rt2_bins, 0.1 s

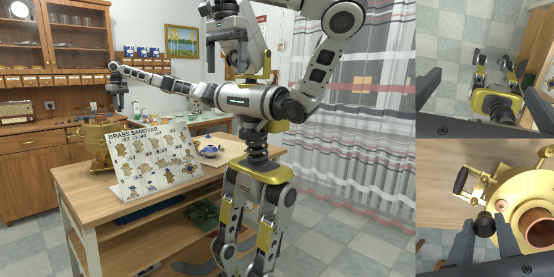R 335 -672 335, 0 0 -100, 94 35 0, 27. L 309 148 528, 0 0 -100, 0 -100 0, 110. Base. Camera 772 662 524, -59 -76 -27, -79 62 -1

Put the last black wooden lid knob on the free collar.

0 128 128 128 128 128 128 255 128 128 128 128 128 128 0 130 128 128
